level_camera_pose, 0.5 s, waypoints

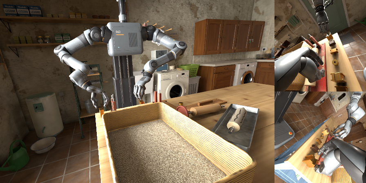R -251 289 739, 12 95 -30, 93 0 37, 33, tips 16 22 123, 26 72 125, 6 71 125, -15 72 121. L 5 264 801, -1 100 -1, 73 1 69, 16, tips 18 -34 121, 25 -65 123, 6 -69 124, -15 -72 121. Base. Camera 1163, -2 28 96, 100 6 0
R437572435512595470593500537033t500500500i500500500m500500500r500500500 L501566450499600499573501569016t500500500i500500500m500500500r500500500 B500500500

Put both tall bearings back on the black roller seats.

R437572434512595471593499537033 L503572459499600500594501533033t499512502i500495501m500497501r500499500
